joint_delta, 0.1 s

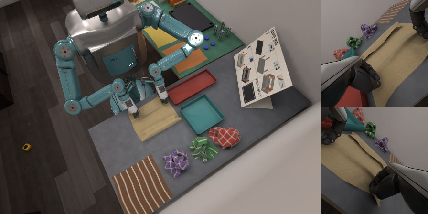R joints 43 28 -68 126 3 -99 72, 419 -79 773, 3 0 -100, 100 -2 3, 0, tips 15 46 121, 21 54 124, 4 53 123. L joints 84 37 -108 127 28 -82 101, 427 114 774, -5 0 -100, -100 1 5, 0, tips 15 -41 123, 21 -54 124, 4 -57 124. Torso joints 234. Base. Camera 912 -132 1781, -40 19 -90, 51 86 -5

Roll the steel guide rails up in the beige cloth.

R500500500499500501500501t502507497i499494498m500500500 L500499501498501501499500t500500501i500501501m500502500 B500500500
